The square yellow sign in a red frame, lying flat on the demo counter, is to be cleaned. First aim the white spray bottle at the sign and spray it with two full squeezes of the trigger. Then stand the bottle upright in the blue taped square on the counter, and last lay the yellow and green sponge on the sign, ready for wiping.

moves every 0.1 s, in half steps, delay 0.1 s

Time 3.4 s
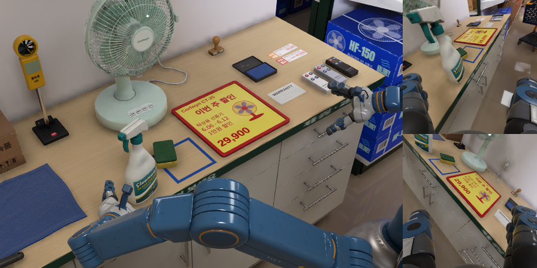C542 R596726530418545535518462591115t500428616i515570617m485570617e664641468 L461727441528540587593512465114t500582609i515419611m485419611e509664380

hold
hold
hold
Li500499499m500499499
Le499504486
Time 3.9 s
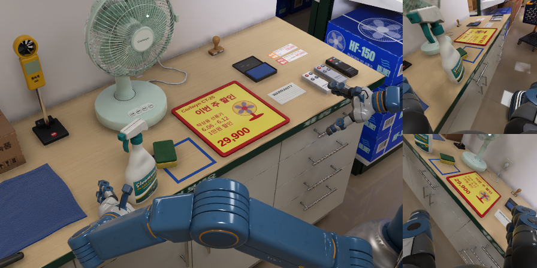C542 R596726530417545535518462591115t500428616i515570617m485570617e664641468 L461727441528540587593512465114t500591601i515410603m485410603e509664380

Le498508471
Le498510467
Le498512467
Le498512467
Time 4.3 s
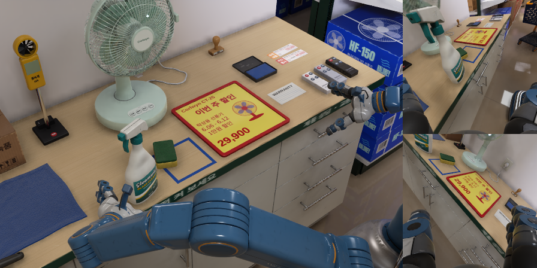C542 R596726530417545535518462591115t500428616i515570617m485570617e664641468 L461727441528540587593512465114t500591600i515409603m485409603e509665376

R500500500 Le496514466
Le496516466
Le498518467
Le498520467
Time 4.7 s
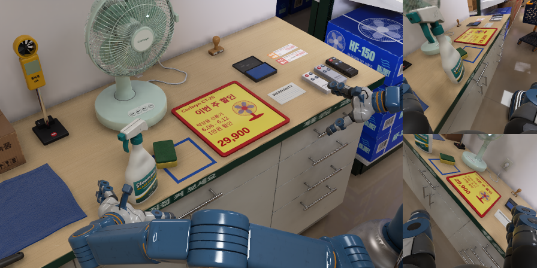C542 R596726530417545535518462591115t500428616i515570617m485570617e664641468 L461727442528540587593512465114t500591600i515409603m485409603e508668368

Le496522466
Le496524466
Le496528466
Le495530468
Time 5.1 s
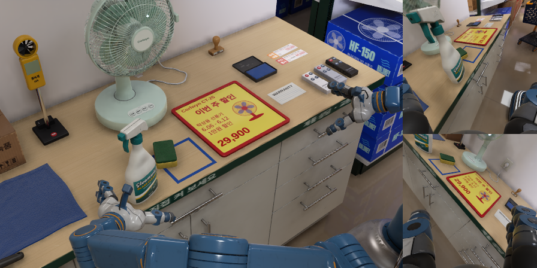C542 R596726530417545535518462591115t500428616i515570617m485570617e664641468 L461727441528540587593513465114t500591600i515409603m485409603e508673361

L503502502501496498500t500496505i500505504m500505504e500524470
L509506509504488497500t500490509i500510508m500510508e508506477
L513510518505480496500t500498502i500502501m500502501e512494482
L514510528506472497500t500499501e516492479
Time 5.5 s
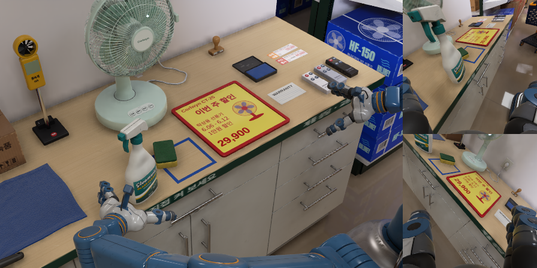C542 R596726530418545535518462591115t500428616i515570617m485570617e664641468 L462728442525538589594512469114t500588603i515413606m485413606e508678354

L512514532507464495500t500496503i500502501m500502501
L511516534507458492500t500497502i500503502m500503502
L510516535506454494500t500491506i500508506m500508506e509526459
L507514536506454494500t500497502i500504503m500504503e499562449
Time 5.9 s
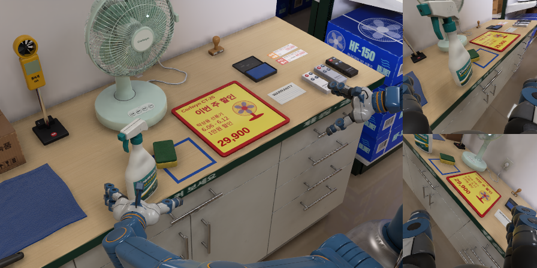C542 R596726530418545535518462591115t500428616i515570617m485570617e664641468 L464731450502533594600509495114t500584607i515415608m485415608e511677349

L506514538504454493500t500495504i500505503m500505503
L509518537503454495500t500501500i500501501m500501501
L513518539502454497500e465678485
Re498500503 L514514540502454497500e462664527
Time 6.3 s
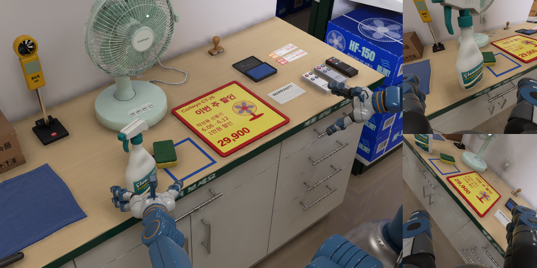C542 R596726530417545535518462591115t500428616i515570617m485570617e664642468 L466735458470531590595504530114t500580610i515420611m485420611e508700338

L517514544504452497500
L521520548501452498500
L526520549501454498500
L531520547503458499500
